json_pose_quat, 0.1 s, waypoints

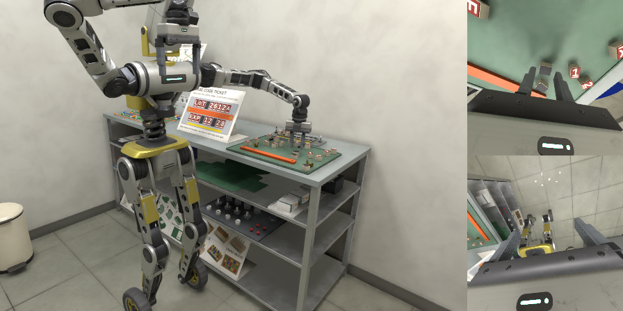R 364 -173 1267, 0 0 -100, 0 -100 0, 110. L 413 462 909, 0 0 -100, 96 29 0, 37. Base. Camera 1060 -731 1326, -62 71 -34, 75 66 2
{"right": {"position": [0.364, -0.173, 1.267], "rotation": [0.000, -1.000, 0.000, 0.000], "gripper": 0.110}, "left": {"position": [0.413, 0.462, 0.909], "rotation": [0.001, -0.597, -0.803, -0.001], "gripper": 0.037}, "base": [0.000, 0.000, 0.000]}

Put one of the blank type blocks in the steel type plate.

{"right": {"position": [0.365, -0.172, 1.267]}, "left": {"position": [0.413, 0.462, 0.884], "rotation": [0.000, -0.595, -0.804, -0.002]}, "base": [0.000, 0.000, -0.001]}
